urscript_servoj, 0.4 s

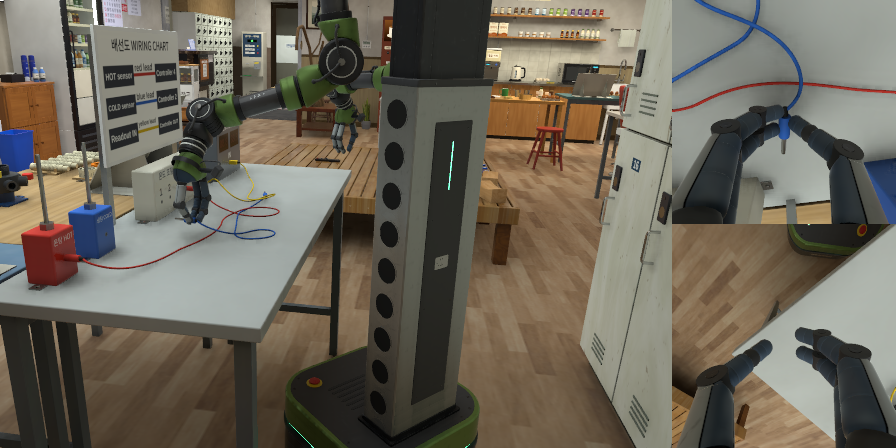R joints -10 4 79 -40 -84 -87, 491 -218 108, 0 0 -100, -20 98 0, 25, tips 0 -22 146, 12 20 147, -12 20 147. L joints 54 -17 90 -42 -62 -99, 183 477 48, -3 -1 -100, -48 88 1, 6, tips 0 13 145, 12 -9 146, -12 -11 147. Torso joints 817. Base. Camera -994 957 437, 75 -58 -31, -60 -80 3
servoj([-0.1824, 0.0785, 1.3764, -0.7056, -1.4718, -1.5098]) # right
rq_move(205) # right
set_thumb([0.000, -0.022, 0.146]) # right
set_index([0.012, 0.020, 0.147]) # right
set_middle([-0.012, 0.020, 0.147]) # right
servoj([0.9427, -0.2958, 1.5632, -0.7413, -1.0808, -1.7192]) # left
rq_move(243) # left
set_thumb([0.000, 0.013, 0.145]) # left
set_index([0.012, -0.009, 0.146]) # left
set_middle([-0.012, -0.011, 0.147]) # left
set_torso([0.817])
set_base([0.000, 0.000, 0.0000])

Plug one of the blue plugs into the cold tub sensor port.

set_middle([-0.012, 0.021, 0.147]) # right
servoj([1.2895, -0.1662, 1.4914, -0.6834, -0.9722, -1.8908]) # left
rq_move(255) # left
set_thumb([0.000, -0.001, 0.139]) # left
set_index([0.012, 0.001, 0.142]) # left
set_middle([-0.012, 0.001, 0.142]) # left
